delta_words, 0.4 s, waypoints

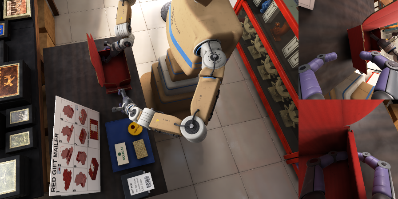R -248 1178 791, -73 69 -4, -6 -1 100, 5, tips 0 -8 129, 0 13 130. L -115 1086 469, -45 63 63, -4 -72 69, 46, tips 0 31 130, 0 -31 131. Base. Camera 1191, 4 92 39, 100 -4 0

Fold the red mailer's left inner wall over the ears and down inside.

R right 1 down 2 tipaway 0 close 5t500510492i500480487 L right 4 down 11 near 19 tipaway 2 tipleft 2 close 1t500500500i500500500 B500500500
